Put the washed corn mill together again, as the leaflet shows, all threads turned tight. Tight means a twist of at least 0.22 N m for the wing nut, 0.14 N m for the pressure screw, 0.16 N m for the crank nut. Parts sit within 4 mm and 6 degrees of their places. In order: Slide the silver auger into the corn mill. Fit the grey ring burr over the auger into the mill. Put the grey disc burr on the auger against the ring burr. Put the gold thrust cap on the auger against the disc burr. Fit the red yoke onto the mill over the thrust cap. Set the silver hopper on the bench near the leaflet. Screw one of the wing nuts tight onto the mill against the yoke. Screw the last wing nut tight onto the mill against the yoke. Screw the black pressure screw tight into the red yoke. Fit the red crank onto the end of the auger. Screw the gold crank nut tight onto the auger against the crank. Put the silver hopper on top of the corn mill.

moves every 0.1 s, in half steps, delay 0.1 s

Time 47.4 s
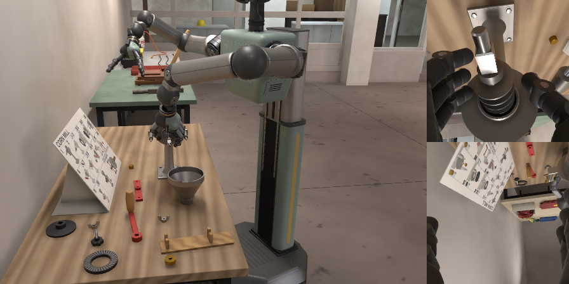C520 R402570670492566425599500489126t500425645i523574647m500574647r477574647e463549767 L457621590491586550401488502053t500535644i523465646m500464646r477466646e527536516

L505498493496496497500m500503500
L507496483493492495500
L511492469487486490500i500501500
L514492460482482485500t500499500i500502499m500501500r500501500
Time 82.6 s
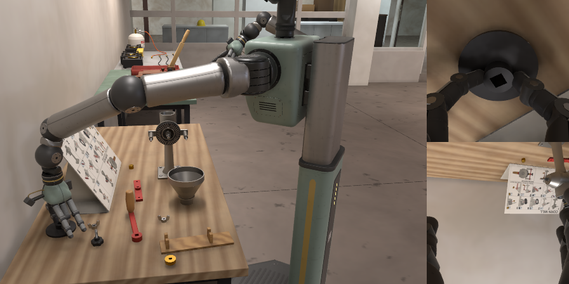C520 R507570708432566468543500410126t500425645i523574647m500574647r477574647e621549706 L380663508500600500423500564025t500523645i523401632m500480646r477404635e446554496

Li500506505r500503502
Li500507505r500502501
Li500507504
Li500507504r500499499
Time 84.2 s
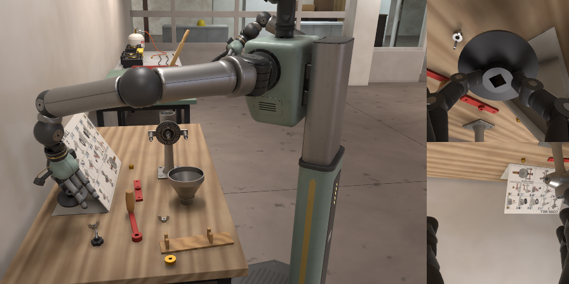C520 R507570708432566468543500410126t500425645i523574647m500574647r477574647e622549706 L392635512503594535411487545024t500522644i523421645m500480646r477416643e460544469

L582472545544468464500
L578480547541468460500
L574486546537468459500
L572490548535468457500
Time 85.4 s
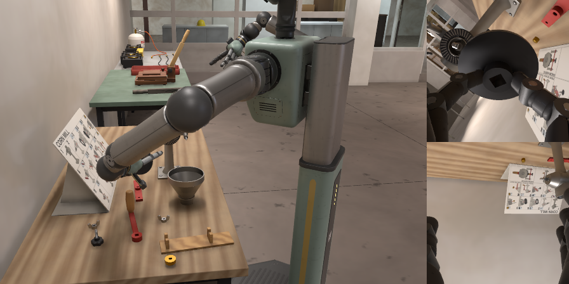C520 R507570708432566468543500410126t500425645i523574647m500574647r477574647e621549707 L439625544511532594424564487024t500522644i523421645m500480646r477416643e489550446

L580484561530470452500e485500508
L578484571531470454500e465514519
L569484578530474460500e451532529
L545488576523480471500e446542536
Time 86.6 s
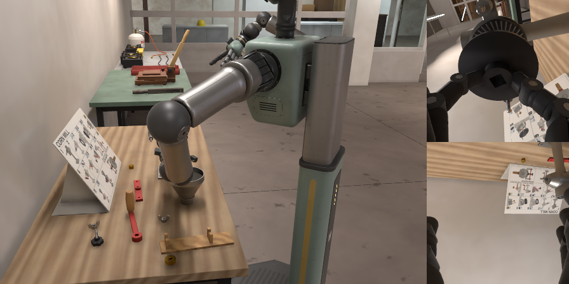C520 R507570708432566468543500410126t500425645i523574647m500574647r477574647e621549707 L460620576485499599469595496024t500522644i523421645m500480646r477416643e476561456

L501498518502498500500
L501498522
L499498520502498500500
L499498518
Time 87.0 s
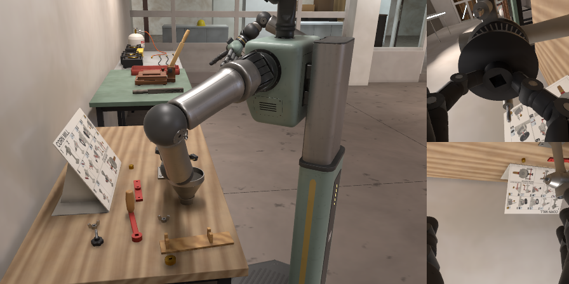C520 R507570708432566468543500410126t500425645i523574647m500574647r477574647e621549707 L460620580484498599469595497024t500522644i523421645m500480646r477416643e474563458

L500498516
L499498518
L497498518
L499498518
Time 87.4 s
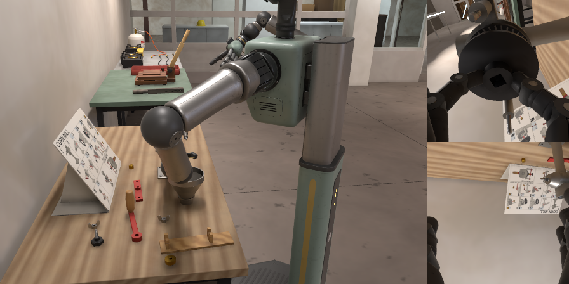C520 R507570708432566468543500410126t500425645i523574647m500574647r477574647e621549707 L459620584484498599469595497024t500522644i523421645m500480646r477416643e471565460

L499496518
L497496518
L497496518
L499496518
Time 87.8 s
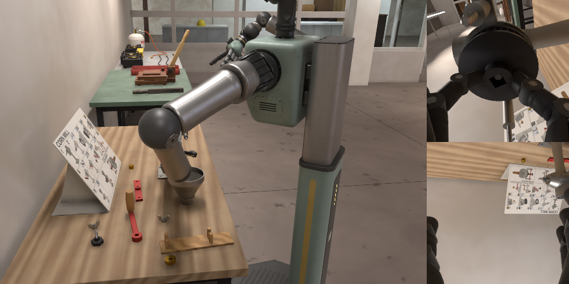C520 R507570708432566468543500410126t500425645i523574647m500574647r477574647e621549707 L458620588484498599469595497024t500522644i523421645m500480646r477416643e469567463

L500496516
L499496518
hold
hold
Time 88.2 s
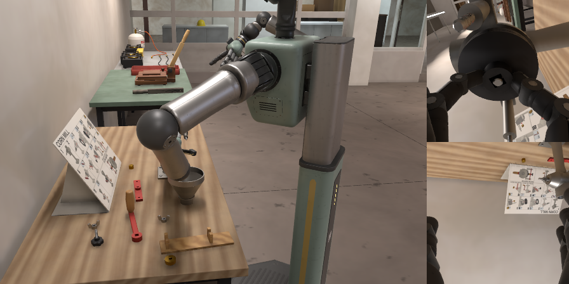C520 R507570708432566468543500410126t500425645i523574647m500574647r477574647e621549707 L458620591484498599469595497024t500522644i523421645m500480646r477416643e468569465

hold
hold
hold
hold
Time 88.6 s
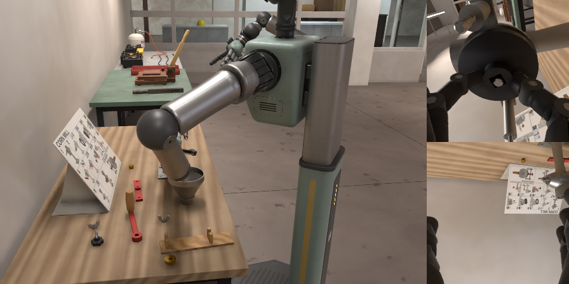C520 R507570708432566468543500410126t500425645i523574647m500574647r477574647e621549707 L458620591484498599469595497024t500522644i523421645m500480646r477416643e468569465

L500498500499500522500
L502498498495500544500
L502498498492500549500
L502498498493500547500
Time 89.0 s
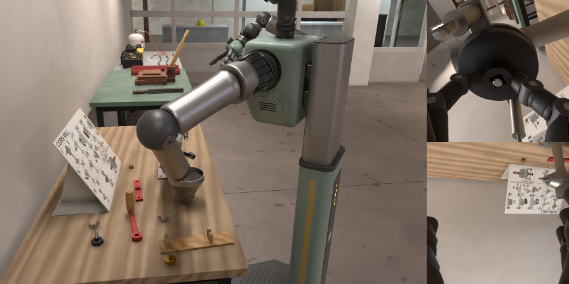C520 R507570708432566468543500410126t500425645i523574647m500574647r477574647e621549707 L458620591484497599450587495024t500522644i523421645m500480646r477416643e468569465

L502498498495500530500
hold
hold
R491506491498498500500t500501500i500499500m500499500r500499500
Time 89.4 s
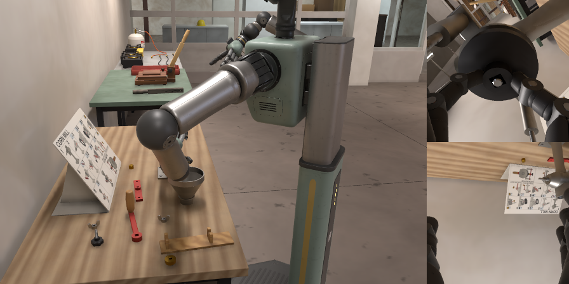C520 R507570708432566468543500410126t500425645i523574647m500574647r477574647e621549707 L458620591485497599436576492024t500522644i523421645m500480646r477416643e468569465

R481514481498496502500t500505500i500495500m500495500r500495500
R470522471496494501500t500508500i500492500m500492500r500492500
R465528466494490501500t500510500i500490500m500490500r500490500
R461530466494488501500t500510500i500490500m500490500r500490500
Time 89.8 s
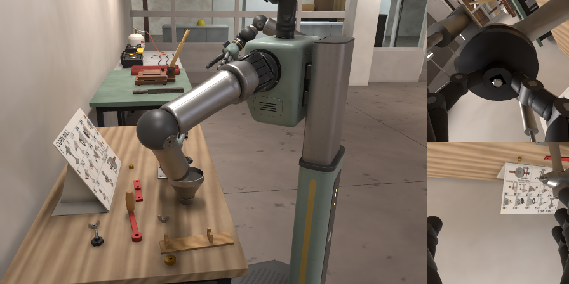C520 R501574704433565464546498411119t500431645i523567647m500567647r477567647e620547707 L458620591485497599436576492024t500522644i523421645m500480646r477416643e468569465

R461530466494490501500t500508500i500489500m500489500r500489500
R461530464491488503500t500507499i500489499m500489499r500489499
R461530464491486503500t500506499i500489499m500489499r500489499
R463530466491486503500t500506500i500489500m500489500r500489500e459484514 Lt500469484m500546470
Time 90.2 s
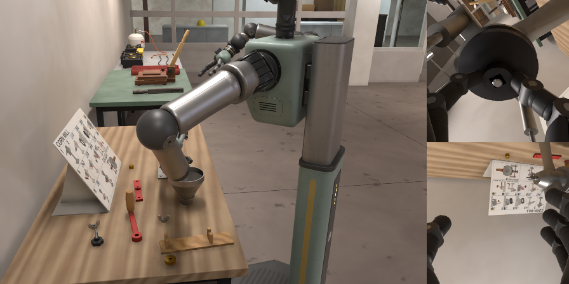C520 R492581696436562454554494416096t500440645i523554647m500554647r477554647e614541709 L458620591485497599436577492024t500522644i523421645m500480646r477416643e468569465

R463530466491486503500t500507499i500489500m500489500r500489500e451492513 Le493498505
R461532464492486501500t500508499i500489500m500489500r500489500
R459528463491484503500t500510500i500488500m500489500r500489500
R461528466490484502500t500510500i500495500m500495500r500495500
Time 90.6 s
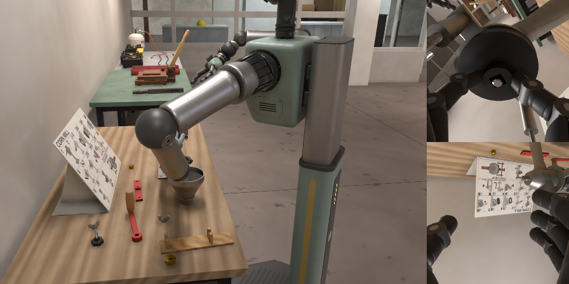C520 R483588689442558443563489423076t500448645i523541646m500541646r477541646e604538712 L458620591485497599436576492024t500522644i523421645m500480646r477416643e467568466

R463530466490484502500t500510500i500495500m500495500r500495500
R463532466490484502500t500510500i500496500m500495500r500495500
R462532468490484502500t500510500
R461532468490482500500t500503500i500498500m500498500r500498500
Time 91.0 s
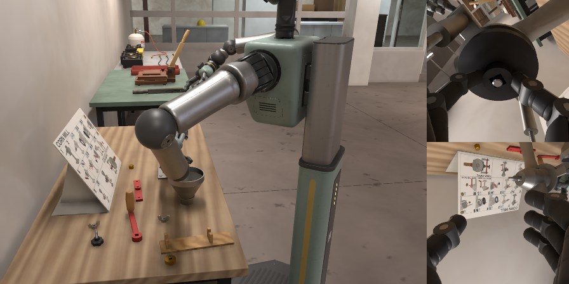C520 R474595681449552432573484433059t500458645i523535646m500535646r477535646e590536714 L458620591485497599436577492024t500522644i523421645m500480646r477416643e467568466

R459532467490482500500t500514498i500492499m500492499r500492499
R458532469490482502500t500502500i500499500m500499500r500499500
R460534471490484502500t500502500i500499500m500499500r500499500
R460534471490484500500t500499501i500503501m500503501r500503501
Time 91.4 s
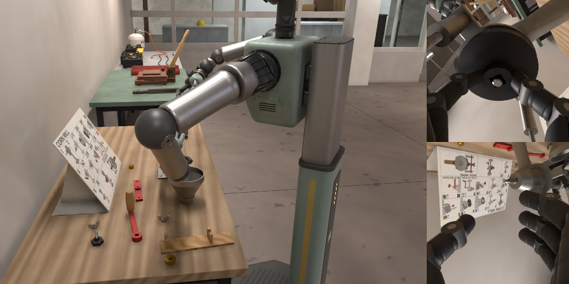C520 R465603674459546422581480445047t500466644i523531646m500530646r477530646e573539714 L458620591485497599436577492024t500522644i523421645m500480646r477416643e467568466

R458534471490484500500i500502500m500502500r500502500
R458534471492484501500
R458534473492484501500m500501500r500501500
R458532473492486501500
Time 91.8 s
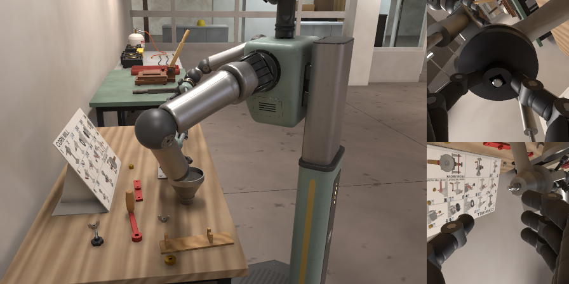C520 R456611668469540414588476458050t500465645i523533646m500533646r477533646e556546711 L458620591485497599436577492024t500522644i523421645m500480646r477416643e467568465

R458534471492486501500
R460534470492488501500
R462532468492488501500
R470528461494490501500
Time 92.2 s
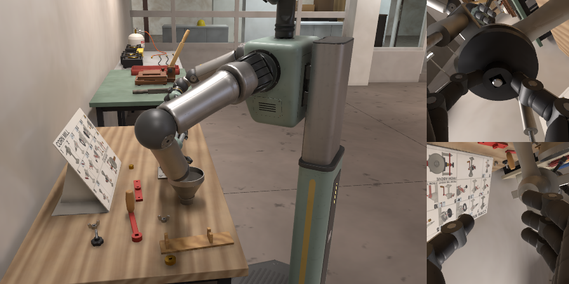C520 R446618662479534408592474469050t500465645i523533646m500533647r477533647e539554703 L458620591485497599436577492024t500522644i523421645m500480646r477416643e467568465

R479520452496492501500
R493510456
R503502468498500500500
R505496483
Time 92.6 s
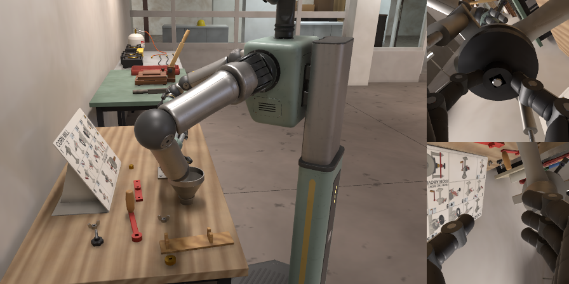C520 R442622653483531407593474475050t500465645i523533646m500533647r477533647e531561696 L458620591485497599436577492024t500522644i523421645m500480646r477416643e467568465

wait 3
R504498501 L502498500
hold
R506498503
hold
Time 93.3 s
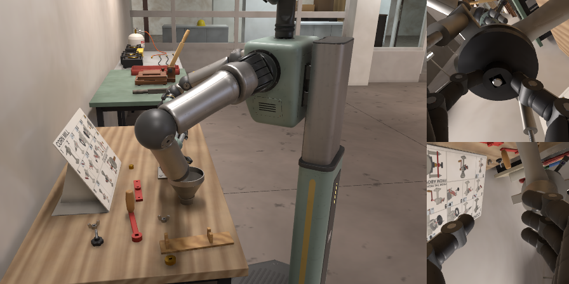C520 R442622651483531406593473474050t500465645i523533646m500533647r477533647e531561697 L458620591485497599436577492024t500522644i523421645m500480646r477416643e467568465

hold
hold
R503498494
R504498488
R505498481
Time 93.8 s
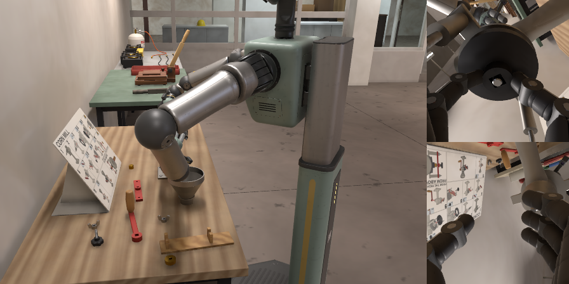C520 R442622651483531406593473475050t500465645i523533646m500533647r477533647e531561697 L458620591485497599436577492024t500522644i523421645m500480646r477416643e467568465

R504498476
R504498476
R503498480
R505498483
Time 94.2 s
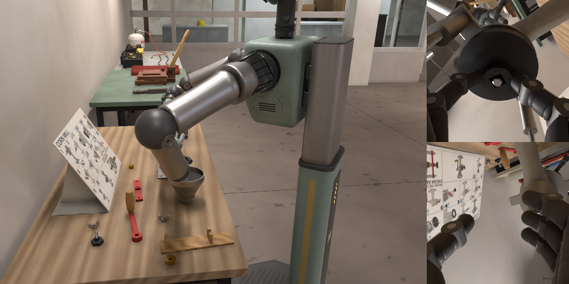C520 R443622647483531406593473474050t500465645i523533646m500533647r477533647e532560697 L458620591485497599436577492024t500522644i523421645m500480646r477416643e467568465

R506498485
R506498487
R504498490
Rm500504501
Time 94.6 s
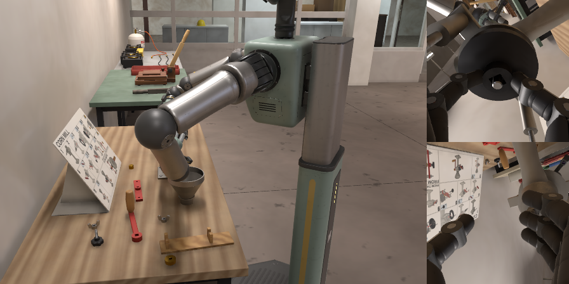C520 R443622644483531406593473474047t500465645i523533646m500531646r477533647e533560698 L458620591485497599436577492024t500522644i523421645m500480646r477416643e467568465

hold
Rm500504501
hold
Rm500504500
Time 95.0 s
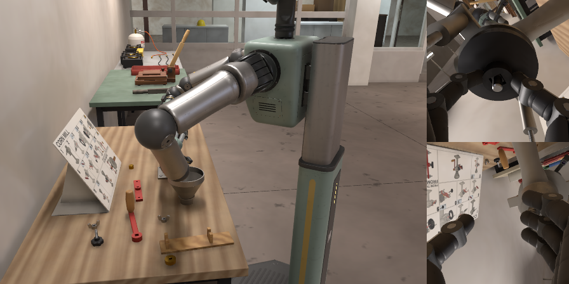C520 R443622643483531406593473475049t500465645i523533646m500532647r477533647e532560698 L458620591485497599436577492024t500522644i523421645m500480646r477416643e467568465

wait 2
Lt500480492m500531485r500497498
Lt500497499m500506499r500499500
Lt500501500m500500501
Lm500499500
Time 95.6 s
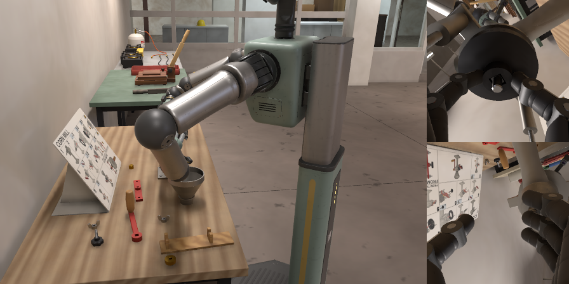C520 R443622643483531406593473475050t500465645i523533646m500533646r477533647e532560698 L458620591485497599436577493025t500522644i523421645m500479646r477416643e467568465

Lt500500499
Rm500502501 Lt500500499m500500499r500501501
Lt500504500i500496498m500496500r500497498
Lt500507501i500487493m500493500r500491494
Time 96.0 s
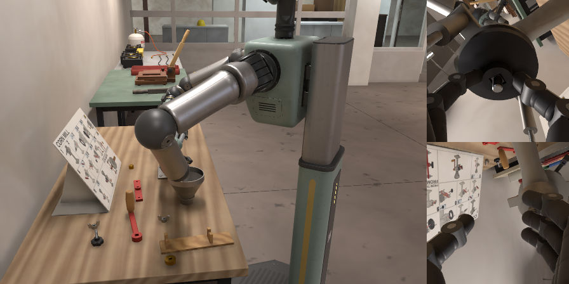C520 R443622643483531406593473475051t500465645i523533646m500534646r477533647e532560698 L458620591485497599436577493029t500524644i523421645m500477646r477415643e467568465

Lt500508501i500486492m500492500r500489492
Lt500504501i500488492r500491494
Li500494495m500498500r500490492
Li500495496m500501500r500491493
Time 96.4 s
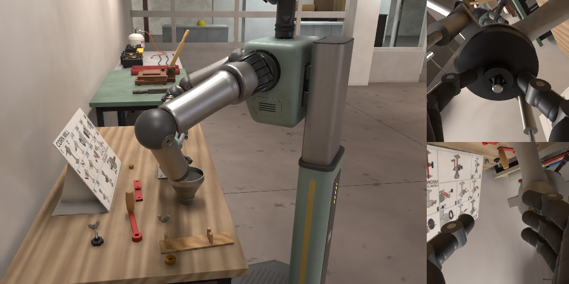C520 R443622643483531406593473475051t500465645i523533646m500534647r477533647e532560698 L458620591485497599436577493043t500531645i523408638m500470646r477408638e467568465

R502498498m500501500 Li500488490
Lr500493494
Li500492493r500496496
hold
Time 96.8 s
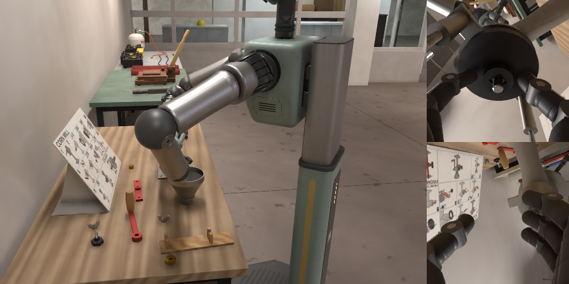C520 R443622643483531406593473475050t500465645i523533646m500533647r477533647e532560698 L458620591485497599436577492042t500531645i523400632m500471646r477400632e467568465

hold
Rm500501500 Li500498498
Li500497497
L504498503
hold
Li500496497
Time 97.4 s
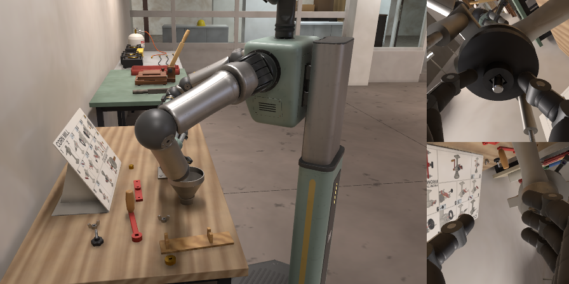C520 R443622643483531406593473475050t500465645i523533646m500533647r477533647e532560698 L458620591485497599436577492042t500531645i523400631m500471646r477398629e467568465

Rm500501500
Li500498498
hold
R502498510 L504498488
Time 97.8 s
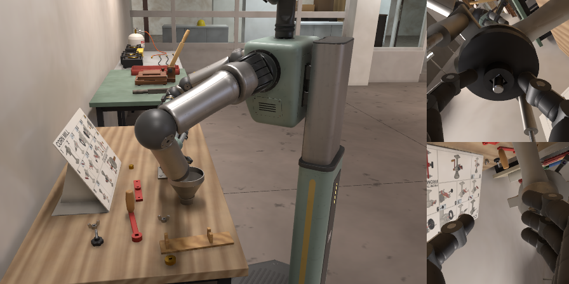C520 R443622643483531406593473475050t500465645i523533646m500533647r477533647e532560698 L458620591485497599436577492042t500531645i523397629m500471646r477398629e467568466

R500498526 L506498473
R497498542m500499500 L510500459
R499496548502502498500m500499500 L510500449t500499500
R514484555505510497500 L507498442497502495500t500497499m500503499
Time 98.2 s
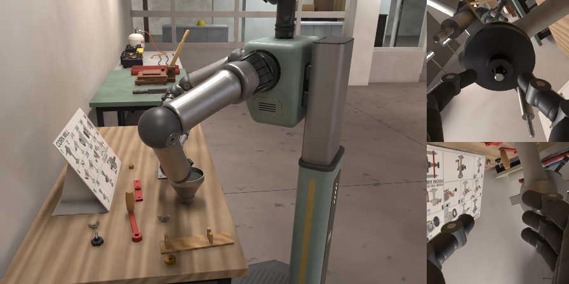C520 R442622650483531407593473474050t500465645i523533646m500533647r477533647e532560697 L459620584485497599436577492042t500531645i523397629m500471646r477398629e470566462

R535468558507516495500 L501492441496502489500t500499500m500500501
R561454560509524493500 L482482445491504482500m500501500
R578442559512530490500 L457476451488508476500
R588434558512536488500e643436559 L427474474480512471500
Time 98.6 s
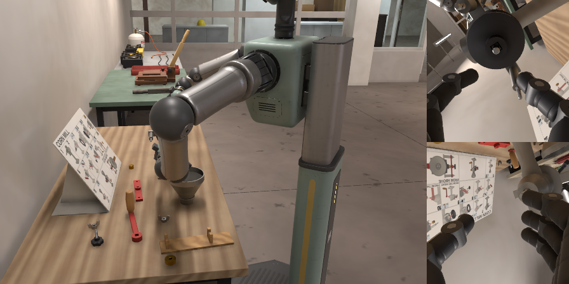C520 R451615662471538412587471459050t500465645i523533646m500533647r477533647e544553706 L456618572487504599444582490040t500530645i523397629m500472647r477398629e479558453

R588434556510540487500e651446542 L404478503475514468500
R585438554508544489500e656466524 L397486537468518471500
R584440556505546491500e659480508 L397494563460522473500
R586438558504548490500e657500492 L404502582452526480500
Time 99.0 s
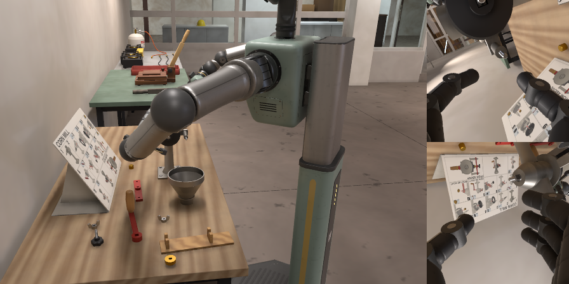C520 R469601675449547428566468432050t500465645i523533646m500533647r477533647e578542715 L436615575503525597461589478040t500530645i523397629m500472646r477398629e479553452

R586438560504550490500e651514479 L417508592447526488500e376488622
R585438562501550492500 L432514599444526497500e377468651
R584438560499548496500 L446520599442524507500
R582442559496546497500 L459528595441520513500
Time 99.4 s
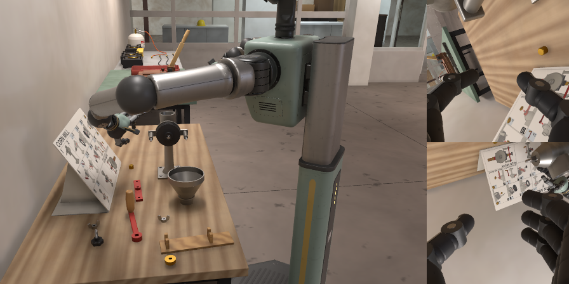C520 R487588689429552453534466412050t500465645i523533646m500533647r477533647e612545710 L419618596523559578460578452040t500530645i523397629m500472646r477398629e454550478

R580442559496544497500 L467532592441518517500
R576442556496540499500e572544453 L475542585440514521500
R573444554496536499500e555542458 L481552580442510523500e488482707
R565450549496528499500 L490564567445508526500e512508696
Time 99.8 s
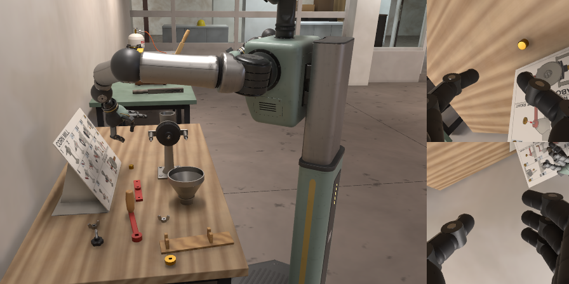C520 R504576702417551476504463407050t500465645i523533646m500533647r477533647e634554699 L412627615520588543444546431040t500530645i523397629m500472646r477398629e441539519

R556456541498518500500 L496578554447506526500e535530692
R545464533500508500500 L498586538452502525500e551548678
R531472523500502500500 L503586519463500518500
R520482513 L503576505475500514500
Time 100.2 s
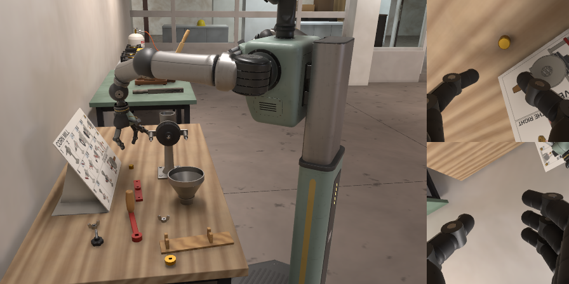C520 R516567711415551486493462408050t500465645i523533646m500533647r477533647e640560693 L410643626505600508437509423040t500530645i523397629m500472646r477398629e448544559

L503560496
L501536494
R499496494 L501516494
hold
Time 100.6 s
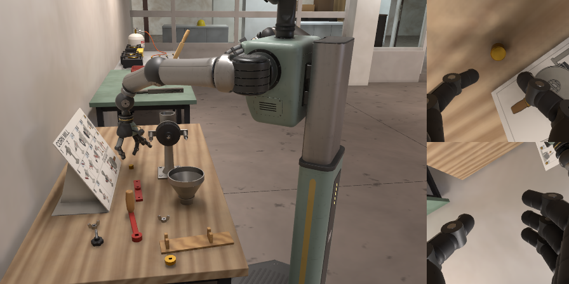C520 R517566713415551486493462408050t500465645i523533646m500533647r477533647e641560693 L410653626500600500437500423040t500530645i523397629m500472646r477398629e454553571

R502498498
hold
hold
hold
R499498494 L501500492
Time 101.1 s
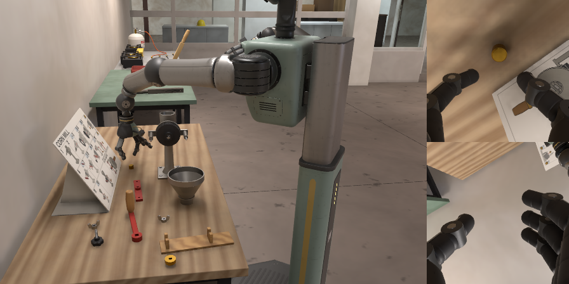C520 R518566713415551485493462408050t500465645i523533646m500533647r477533647e641560693 L411654626500600500437500423040t500530645i523397629m500472646r477398629e454553571

R497498493
L501498494
hold
hold
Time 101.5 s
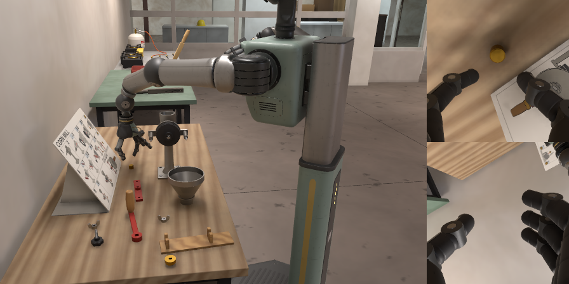C520 R517566712415551485493462408050t500465645i523533646m500533647r477533647e640560693 L410654626500600500437500423040t500530645i523397629m500472646r477398629e454553570

hold
L505508495t500497500m500503500
L509518493t500498500m500502500
L509530493t500494498i500503502m500508498r500502502
L507538493t500498500i500499500m500501500r500499500
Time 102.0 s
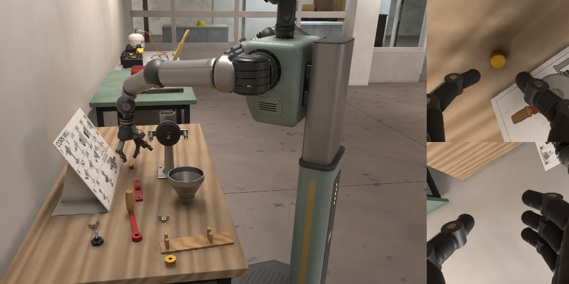C520 R517566712415551485493462408050t500465645i523533646m500533647r477533647e640560693 L411657625500600500437500423036t500528645i523398629m500474646r477398629e454554570

L507540495t500497499i500499500m500504499r500500501
L505532497t500493499i500503503m500509498r500504504
L503520496t500500501i500499500m500500501r500501500
L502510498500500500500t500495499i500502501m500506499r500501501
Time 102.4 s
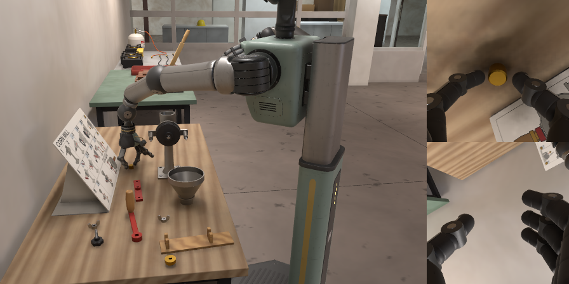C520 R517566712415551485493462408050t500465645i523533646m500533647r477533647e640560693 L412665625500600500437500423025t500523644i523399631m500481645r477399631e455560571

Lt500503501i500497497m500495502r500497498
Li500498498m500496501
hold
Lr500499499
